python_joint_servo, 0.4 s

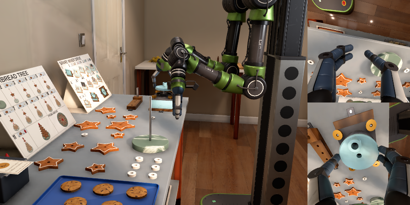R joints -21 -2 123 -23 -88 -149, 467 -120 968, 0 0 -100, -96 28 0, 89, tips 0 -53 146, 12 53 147, -12 53 147. L joints 6 -6 123 -42 -107 -113, 404 325 942, 0 0 -100, 1 100 0, 27, tips 0 22 146, 12 -21 146, -12 -21 146. Torso joints 678. Base. Camera 445 1555 1302, 4 -97 -25, -100 -5 1
right.servo_j([-0.365, -0.027, 2.151, -0.401, -1.534, -2.607])
right.gripper.move(0.089)
right.move_thumb(0.000, -0.053, 0.146)
right.move_index(0.012, 0.053, 0.147)
right.move_middle(-0.012, 0.053, 0.147)
left.servo_j([0.100, -0.096, 2.142, -0.733, -1.860, -1.968])
left.gripper.move(0.027)
left.move_thumb(0.000, 0.022, 0.146)
left.move_index(0.012, -0.021, 0.146)
left.move_middle(-0.012, -0.021, 0.146)
torso.move(0.678)
base.move(0.000, 0.000, 0.000)

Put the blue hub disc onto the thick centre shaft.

right.servo_j([-0.365, -0.031, 2.146, -0.401, -1.526, -2.603])
right.gripper.move(0.075)
right.move_thumb(0.000, -0.042, 0.146)
right.move_index(0.012, 0.042, 0.147)
right.move_middle(-0.012, 0.043, 0.147)
left.move_thumb(0.000, 0.023, 0.146)
left.move_index(0.012, -0.022, 0.147)
